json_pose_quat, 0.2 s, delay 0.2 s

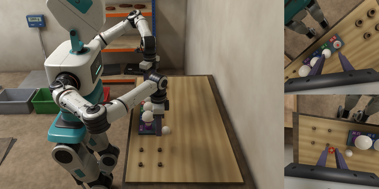R 465 -246 113, 0 0 -100, -6 100 0, 29. L 405 68 155, 0 0 -100, 46 89 0, 57. Base. Camera 518 -1183 900, -11 84 -53, 99 10 -4
{"right": {"position": [0.465, -0.246, 0.113], "rotation": [0.001, -0.030, 1.000, -0.001], "gripper": 0.029}, "left": {"position": [0.405, 0.068, 0.155], "rotation": [0.000, 0.235, 0.972, -0.002], "gripper": 0.057}, "base": [0.000, 0.000, 0.000]}

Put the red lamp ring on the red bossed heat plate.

{"right": {"position": [0.447, -0.161, 0.151], "rotation": [-0.004, -0.031, 1.000, -0.004], "gripper": 0.025}, "left": {"position": [0.424, 0.124, 0.180], "rotation": [-0.001, 0.171, 0.985, 0.000]}}
